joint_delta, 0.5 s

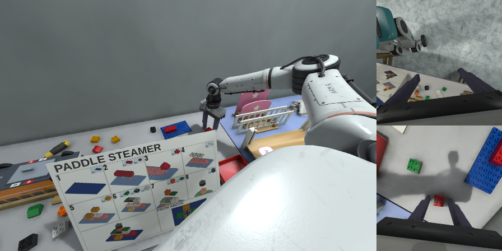R joints 100 66 -124 84 -83 66 -77, 461 -467 17, 0 0 -100, 100 3 0, 58. L joints 38 122 -18 121 -56 97 -162, 254 432 305, 0 0 -100, 0 100 0, 128. Torso joints 357. Base. Head -39 43. Camera 134 -52 531, 57 -46 -68, -63 -78 0

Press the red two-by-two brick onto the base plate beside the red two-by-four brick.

R508504502504499509501462 L501500499500500500500500 B500500500
